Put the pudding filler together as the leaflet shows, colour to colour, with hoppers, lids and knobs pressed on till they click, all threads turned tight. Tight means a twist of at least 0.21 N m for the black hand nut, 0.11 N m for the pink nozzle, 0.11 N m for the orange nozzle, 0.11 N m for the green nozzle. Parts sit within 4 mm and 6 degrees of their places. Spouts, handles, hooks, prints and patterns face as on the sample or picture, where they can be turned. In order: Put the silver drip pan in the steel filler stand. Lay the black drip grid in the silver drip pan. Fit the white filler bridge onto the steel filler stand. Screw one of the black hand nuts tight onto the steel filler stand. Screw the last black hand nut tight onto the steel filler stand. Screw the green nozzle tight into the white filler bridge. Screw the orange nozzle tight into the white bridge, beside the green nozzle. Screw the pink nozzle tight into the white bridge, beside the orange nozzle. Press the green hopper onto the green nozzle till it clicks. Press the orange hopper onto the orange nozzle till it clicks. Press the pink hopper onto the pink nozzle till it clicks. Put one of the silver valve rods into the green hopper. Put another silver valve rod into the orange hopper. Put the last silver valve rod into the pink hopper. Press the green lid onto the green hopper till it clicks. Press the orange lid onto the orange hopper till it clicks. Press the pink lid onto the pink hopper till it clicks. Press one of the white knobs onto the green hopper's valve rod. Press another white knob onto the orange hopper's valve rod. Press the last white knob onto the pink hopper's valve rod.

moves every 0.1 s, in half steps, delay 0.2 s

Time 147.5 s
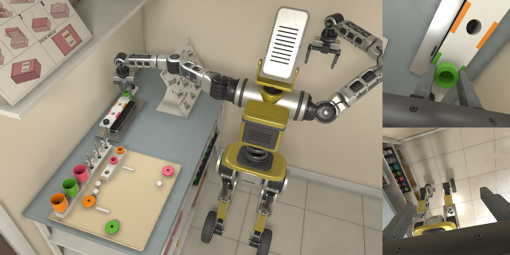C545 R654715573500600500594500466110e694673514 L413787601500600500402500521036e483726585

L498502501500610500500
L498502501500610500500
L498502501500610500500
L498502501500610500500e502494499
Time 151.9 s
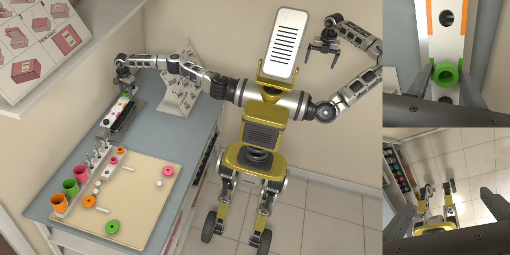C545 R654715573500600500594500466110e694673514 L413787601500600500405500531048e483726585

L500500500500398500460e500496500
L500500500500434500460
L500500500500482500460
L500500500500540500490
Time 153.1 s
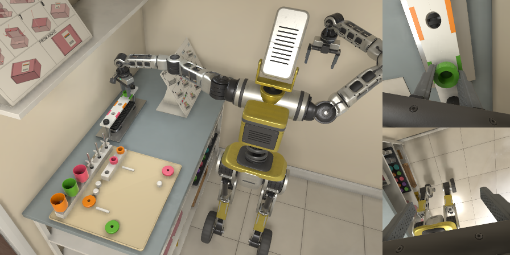C545 R654715573500600500594500466110e694673514 L413788601500600500443500582036e483726586

L498500501500610500500
L498500501500610500500e497496499
L498500501500610500500
L498500501500610500500
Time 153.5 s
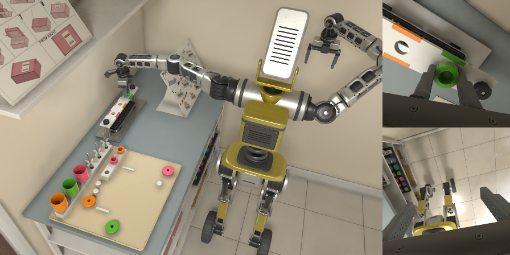C545 R654715573500600500594500466110e693673514 L413788601500600500512500599036e483727586

L498500501500610500500
L498500501500610500500
L498500501500610500500e499496498
L498500501500610500500
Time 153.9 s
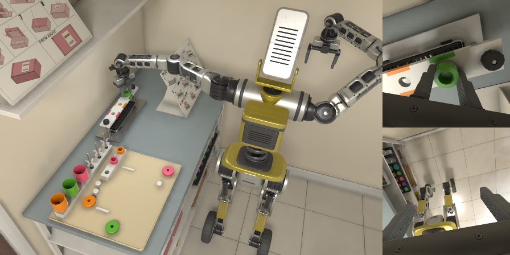C545 R654715573500600500594500466110e693673514 L413788601500600500587500550036e483727586

L499500503500610500500
L499500503500610500500
L498500501500610500500e495496498
L498500501500610500500
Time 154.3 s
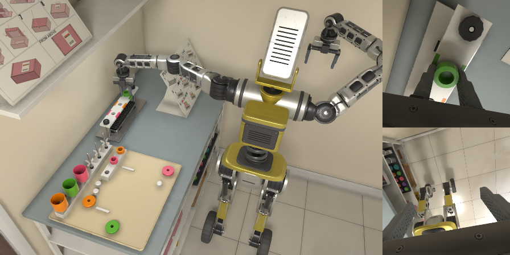C545 R654715573500600500594500466110e693673514 L413788601500600500598500480036e483726586

L500500500500610500500
L501500502500610500500
L500500500500602500500
L500500500500564500500
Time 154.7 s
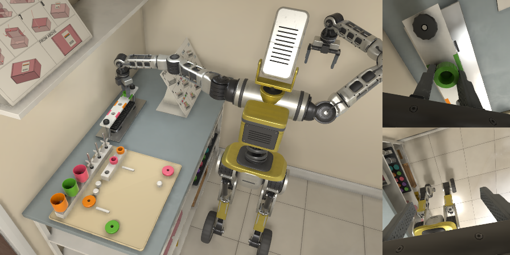C545 R654715573500600500594500466110e693673514 L413788601500600500552500414036e483726586

Le500494500
hold
hold
L500500500500502500512
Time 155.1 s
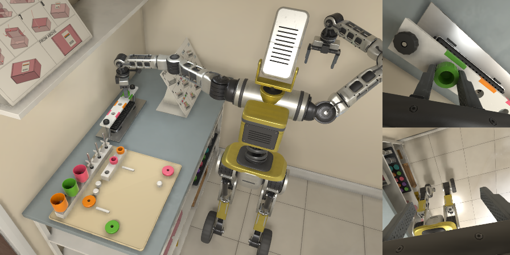C545 R654715573500600500594500466110e693673514 L413788601500600500516500401036e483726586

L500500500500496500500
L500500500500458500500
L500500500500414500500
L500500500498394501500
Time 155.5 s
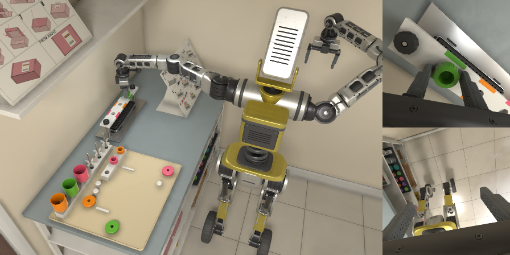C545 R654715573500600500594500466110e693673514 L413788601500600500520500402048e483726586

L500500500497390499500
L501500502500390500500e497496499
L500500500500390500500
L500500500500390500500
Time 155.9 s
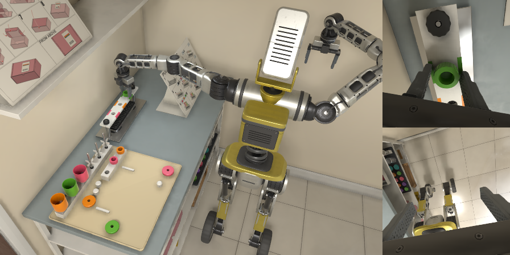C545 R654715573500600500594500466110e693673514 L413788601500600500589500454048e483727585

L500500500500392500500
L500500500500392500500e500498500
L500500500500390500500
L500500500500390500500
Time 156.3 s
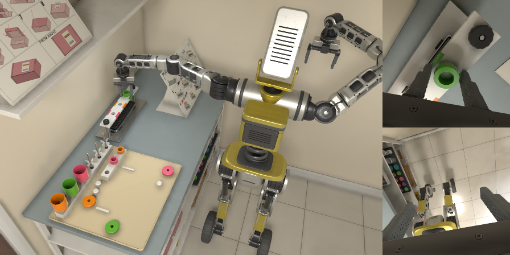C545 R654715573500600500594500466110e694673514 L413788601500600500594500534048e483727585

L499500498500390500500
L500500500500390500500e503494501
L500500500500390500500
L500500500500390500500
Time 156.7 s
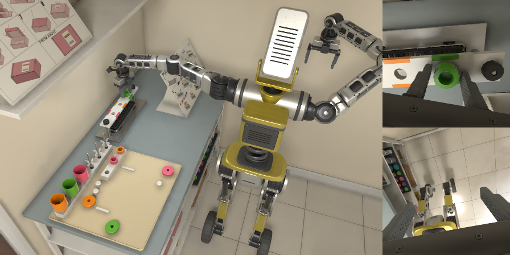C545 R654715573500600500594500466110e694673514 L413788601500600500548500588048e483727585

L500500500500390500500
L501500502500392500500
L500500500498392501500e503496501
L500500500500390500500
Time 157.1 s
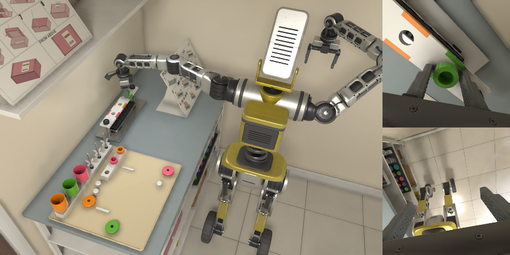C545 R654715573500600500594500466110e693673514 L413788601500600501468500595048e483727585

L500500500500390500500
L498500501500390500500
L498500501500390500500
L500500500500390500500e500498500
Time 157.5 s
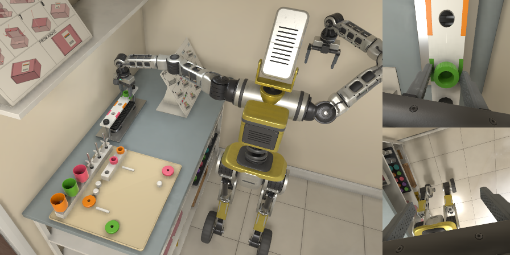C545 R654715573500600500594500466110e693673514 L413788601500600500405500531048e483727585

L500500500500398500460
L500500500500436500460
L499500498498482501463
L499500498500540500500
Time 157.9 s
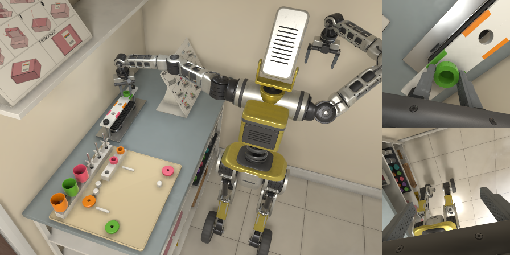C545 R654715573500600500594500466110e693673514 L413788601500600500406500467036e483726585

L500500500500586500500e503496501
L499500498501606502500
L499500498500610500500
L499500498498610501500
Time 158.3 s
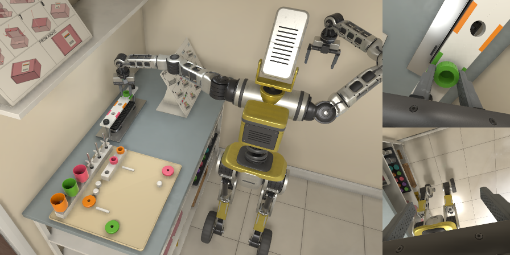C545 R654715573500600500594500466110e693673514 L413788601500600501401500515036e483726586

L497500499500610500500e501496497
L497500499500610500500
L497500499501608502500
L497500499501610502500
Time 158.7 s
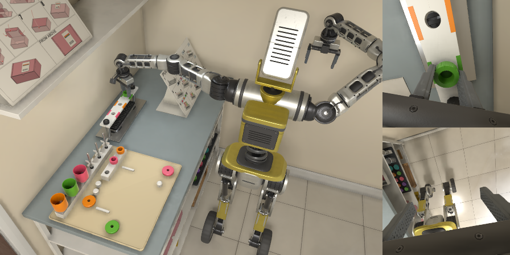C545 R654715573500600500594500466110e693673514 L413788601500600500436500576036e483726585

L498500501500610500500
L498500501500610500500e497498497
L496500502501610502500
L496500502501610502500
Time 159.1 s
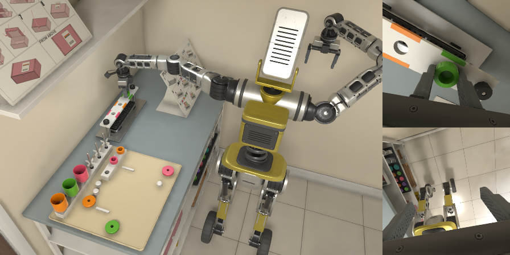C545 R654715573500600500594500466110e693673514 L413788601501600500512500599036e483727586

L496500502500610500500e497496497
L496500502502610499500
L499500503502610499500
L499500503503610501500
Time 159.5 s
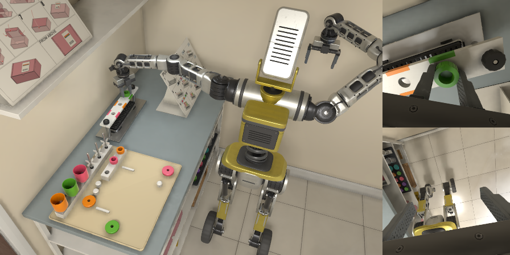C545 R654715573500600500594500466110e694673514 L413788601501600500581500558036e483726585

L499500503502610499500
L499500503500610500500e497496499
L499500503500610500500
L499500503502610499500
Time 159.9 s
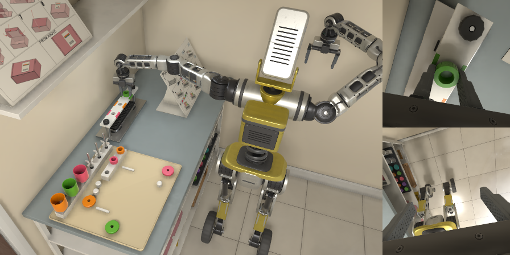C545 R654715573500600500594500466110e693673514 L413788601500600499598500480036e483727585

L501500502502610499500
L501500502500610500500
L501500502500602500512e503496501
L501500502500566500500
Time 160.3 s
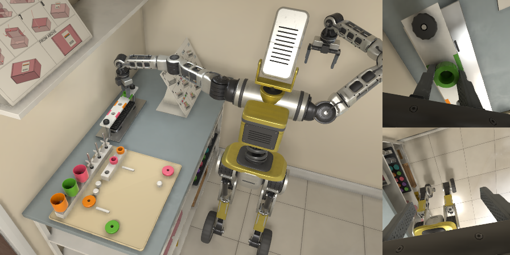C545 R654715573500600500594500466110e693673514 L413789601500600500542500409036e483727585

L501500502500518500500
L500500500500460500500
L500500500500412500500
L500500500500392500500
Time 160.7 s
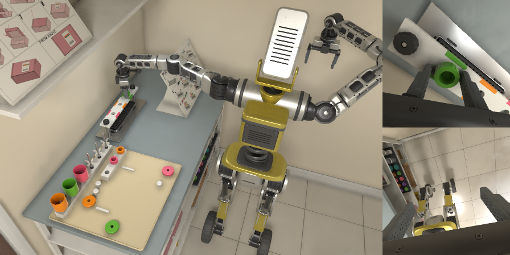C545 R654715573500600500594500466110e693673514 L413789601500600500527500404048e483727586

L500500500500390500500e497498499
L500500500500390500500
L500500500500388500500
L500500500500388500500
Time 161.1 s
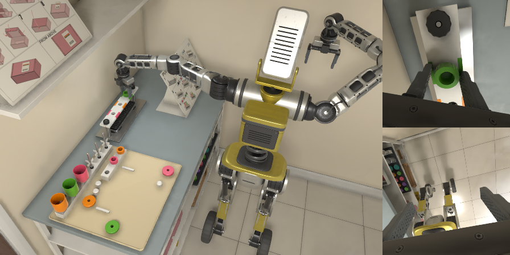C545 R654715573500600500594500466110e694673514 L413788601500600500584500445048e483727585

L500500500500388500500e496498500
L500500500500388500500
L500500500500390500500
L500500500500390500500
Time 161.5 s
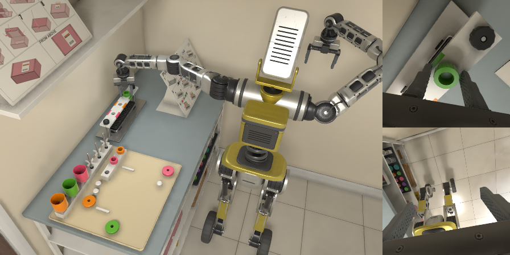C545 R654715573500600500594500466110e694673514 L413789601500600500596500526048e483727585

L500500500500388500500e500494500
L500500500500388500500
L500500500500396500460
L499500498500434500460
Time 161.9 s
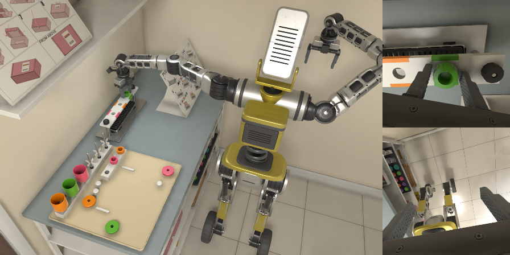C545 R654715573500600500594500466110e694673514 L413789601500600500545500589048e483727585

L500500500502474499463
L500500500500494500500
hold
hold
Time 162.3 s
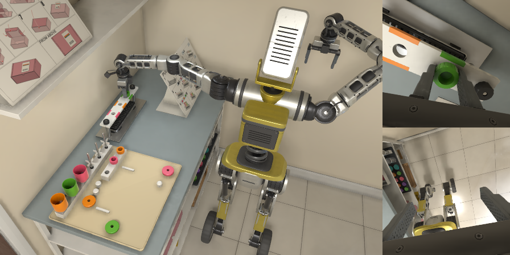C545 R654715573500600500594500466110e694673514 L413789601500600500506500600036e483727585

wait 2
L501500502500546500500
L501502502500594500500
L500502500500610500500e503496501
L500502500500610500500
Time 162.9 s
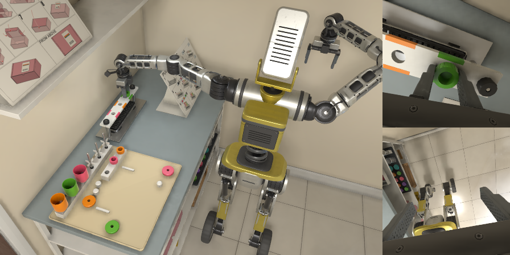C545 R654715573500600500594500466110e693673514 L413789601500600500539500592036e483727585

L500502500500612500500
L500502500500612500500
L500502500500610500500
L500502500499612498500e498496496
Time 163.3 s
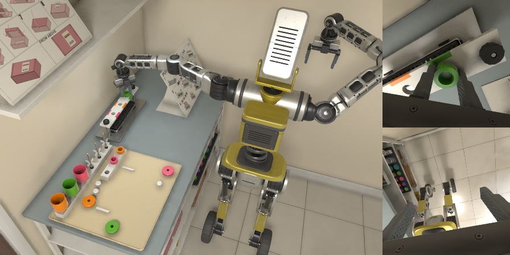C545 R654715573500600500594500466110e693673514 L413789601500600500594500533036e483727586

L500502500499612498500
L500502500500610500500
L500502500500610500500
L500502500499612498500e497496497
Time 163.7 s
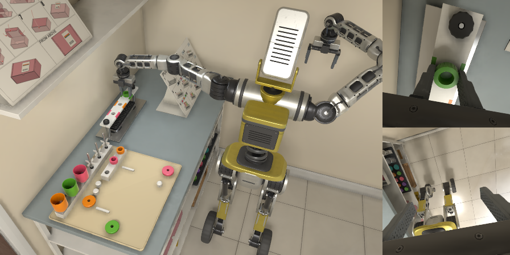C545 R654715573500600500594500466110e693673514 L413789601500600500592500461036e483727585

L498502501499612498500
L498502501499604498511
L498500501500568500500
L500500500500520500500
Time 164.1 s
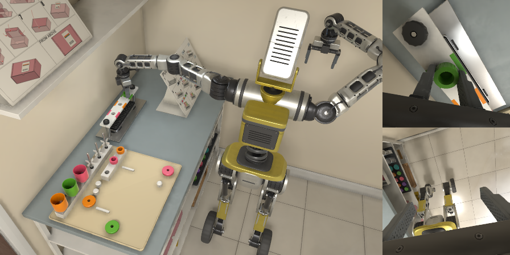C545 R654715573500600500594500466110e693673514 L413789601500600500534500406042e483726585

L502500499500460500500
L502500499499412498500
L500500500499392498500
L499500498500388500500e496494500
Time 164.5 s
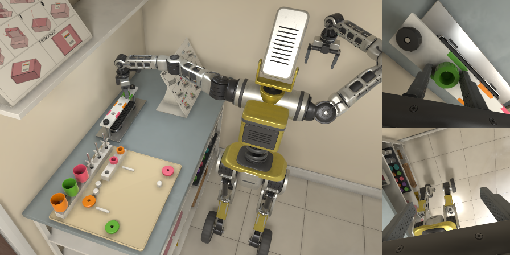C545 R654715573500600500594500466110e693673514 L413789601500600500545500411047e483727585

L499500498500388500500
L500500500500388500500
L500500500498388501500
L500500500500390500500
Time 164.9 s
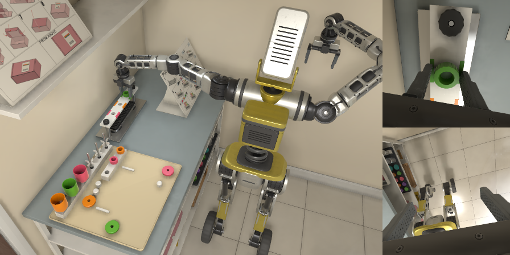C545 R654715573500600500594500466110e693673514 L413789601500600500593500464047e483726585

L500500500500390500500
L500500500500388500500e503494501
L500500500500388500500
L501500502500390500500
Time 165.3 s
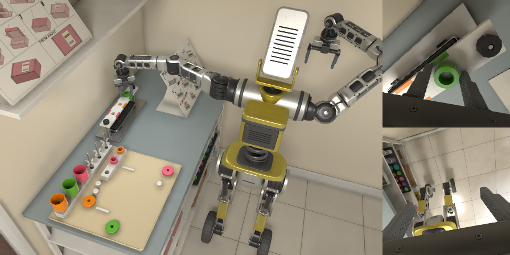C545 R654715573500600500594500466110e694673514 L413789601500600500584500555047e483727585

L500500500500390500500
L500500500500396500460
L500500500500432500460
L500500500500474500460
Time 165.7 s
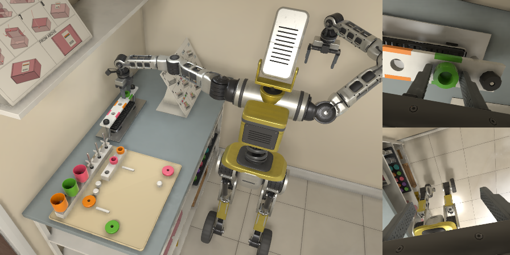C545 R654715573500600500594500466110e693673514 L413789601500600500527500596047e483727585

L500500500500494500490
L500500500500500500490
L500500500500500500490
hold
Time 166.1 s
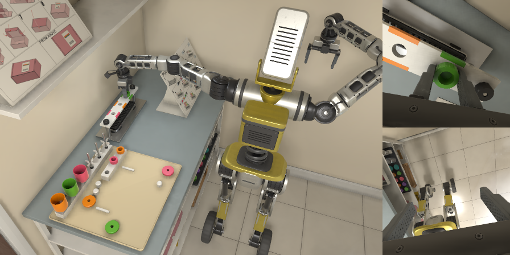C545 R654715573500600500594500466110e693673514 L413789601500600500506500600036e483727585

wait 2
L500500500500540500500e496492500
L500500500500580500500
L500500500500594500500
L500500500500594500500
L500500500500594500500
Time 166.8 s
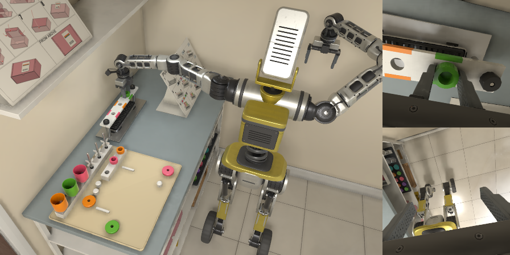C545 R654715573500600500594500466110e693673514 L413789601500600500550500586036e483727585

L500500500500596500500
L500500500500596500500e500496500
L500500500500592500500
L500500500500574500500
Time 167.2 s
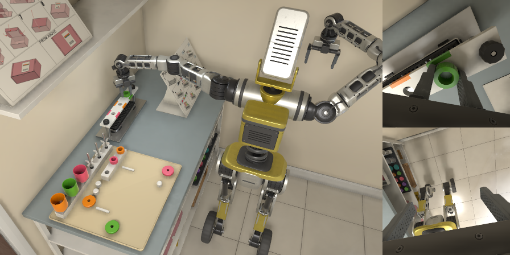C545 R654715573500600500594500466110e693673514 L413789601500600500592500540036e483727585

L500500500500554500500
L500500500500546500500
L500500500500544500500
L500500500500544500500
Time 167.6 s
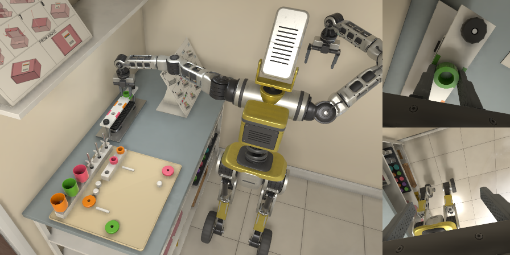C545 R654715573500600500594500466110e693673514 L413789601500600500600500490036e483727585

L500500500500544500500
L500500500500544500500e496494500
L498500501500542500500
L498500501500532500500
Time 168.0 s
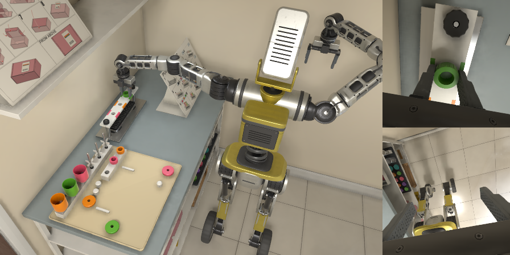C545 R654715573500600500594500466110e693673514 L413789601500600500589500455036e483727585

L498500501500522500500
L498500501500518500500
L498500501500516500500
L497500499500518500500
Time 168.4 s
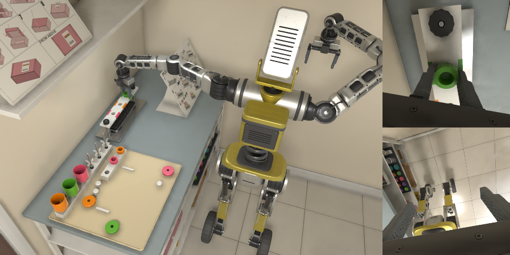C545 R654715573500600500594500466110e694673514 L413789601500600500580500440036e483727585

L500500500500496500500
hold
L500500500500496500500
hold
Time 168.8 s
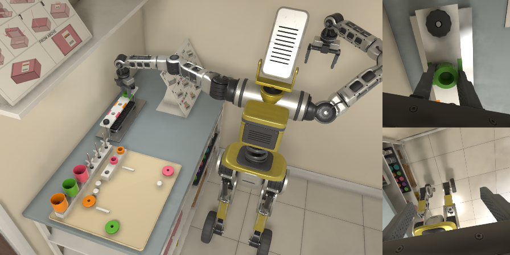C545 R654715573500600500594500466110e694673514 L413789601500600500579500439036e483727585

hold
L500500500500500500512
L500496500
L500476500
L500454496500498500506
L501444471500492500500
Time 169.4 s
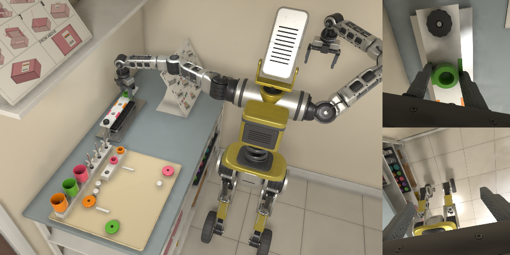C545 R654715573500600500594500466110e694673514 L413789601500600500579500439048e483727585

L503446443500486500500
L505470416500482500500
L505498401500478500500e507494506
L505512394500476500500
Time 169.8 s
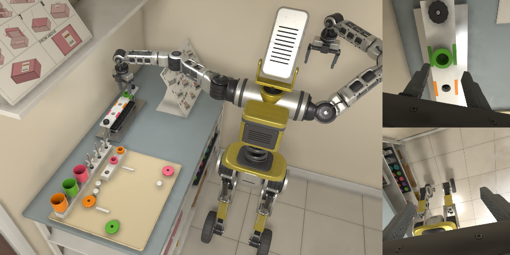C545 R654715573500600500594500466110e693673514 L413778595500600500582500443054e485722588

L506514392499476498500
L505512390497476499500
L506512392498476501500
L504512393500476500500
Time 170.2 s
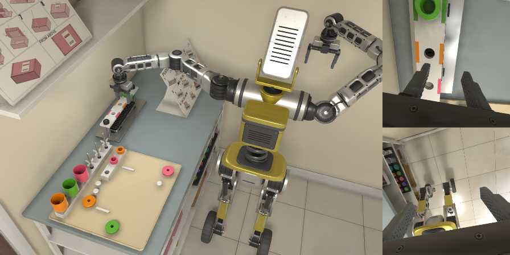C545 R654715573500600500594500466110e693673514 L414779572500600501591500459054e485722587

L505512394500476500500
L505514394499476498500
L506514394499476498500
L504516393498476501500
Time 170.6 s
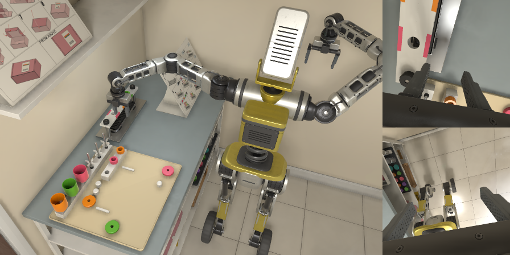C545 R654715573500600500594500466110e694673514 L415781548500600501597500476054e479723582

L505518394498476501500
L506522398500478500500
L505528407500480500500
L501534439500486500500
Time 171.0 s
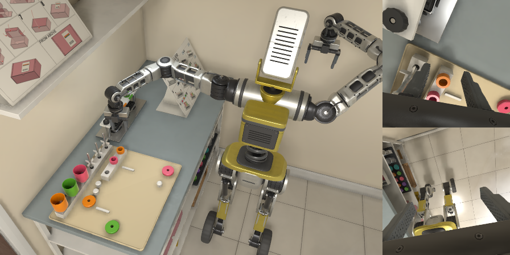C545 R654715573500600500594500466110e694673514 L416785525500600500600500494054e471722571

L500536474
L500524494498498501500
L500508500
hold
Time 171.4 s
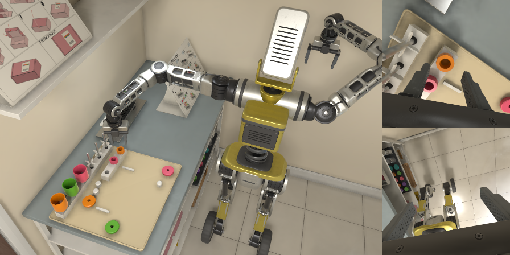C545 R654715573500600500594500466110e694673514 L417792511500600501600500505054e466722561

hold
Re496508500 L498516501e499512498
L498534501
L498544501
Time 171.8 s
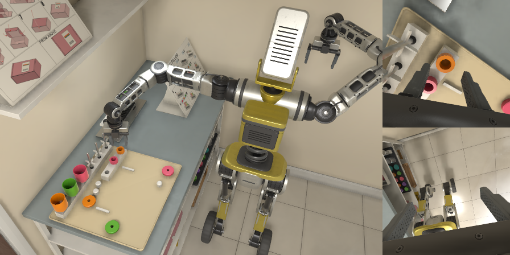C545 R654715573500600500594500466110e693673514 L417793511500600500600500505054e466723561

L500546500
L500540500
L500526500
L500512500
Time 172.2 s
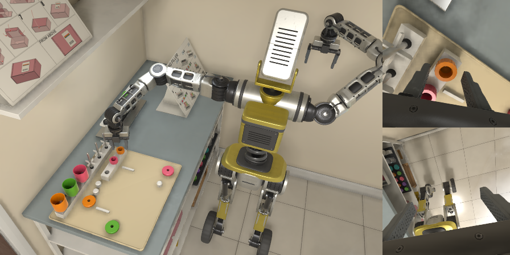C545 R654715573500600500594500466110e693674514 L417803511500600500600500505054e465724559

L500504500
hold
hold
L500500500500500500460
